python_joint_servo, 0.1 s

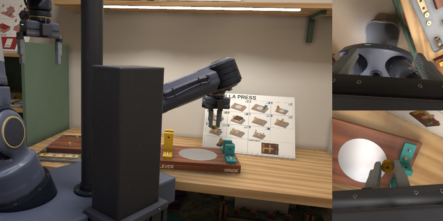R joints -36 -53 -79 80 -65 88 -23, 13 -680 152, 1 1 -100, -56 -83 -1, 24. L joints -60 23 -6 75 -9 98 55, 303 -54 404, 0 0 -100, 0 -100 0, 110. Torso joints 579. Base. Camera -648 466 436, 62 -76 -17, -77 -64 4
right.servo_j([-0.622, -0.924, -1.379, 1.400, -1.128, 1.534, -0.400])
right.gripper.move(0.024)
left.servo_j([-1.051, 0.400, -0.097, 1.313, -0.162, 1.717, 0.956])
left.gripper.move(0.110)
torso.move(0.579)
base.move(0.000, 0.000, 0.000)

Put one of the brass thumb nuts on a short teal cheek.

right.servo_j([-0.698, -0.993, -1.451, 1.262, -1.200, 1.520, -0.620])
right.gripper.move(0.000)
